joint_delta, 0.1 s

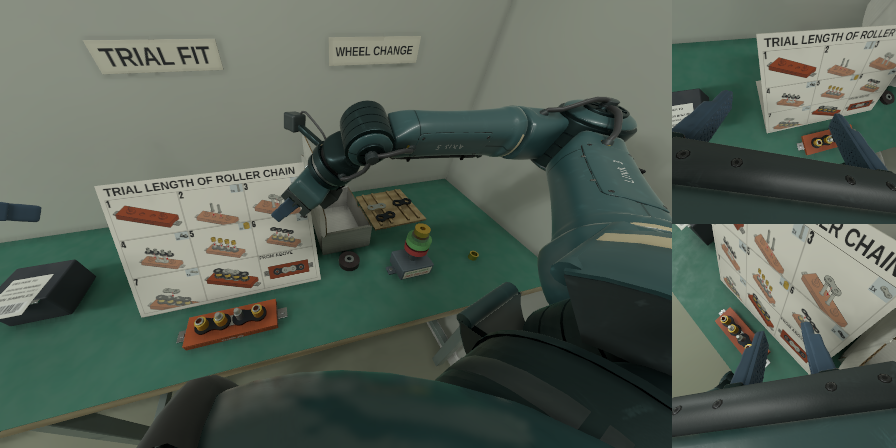R joints 102 60 -93 130 -103 55 34, 444 -117 249, 51 46 -73, 68 -74 1, 38. L joints 110 69 -90 110 -80 61 5, 512 244 333, 56 -43 -71, -61 -80 1, 110. Torso joints 395. Base. Head -29 42. Camera 103 -40 510, 65 -35 -67, -48 -88 0

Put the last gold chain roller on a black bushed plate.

R506600504507544503427500 L500500500500499500501500 B500500500 E500500
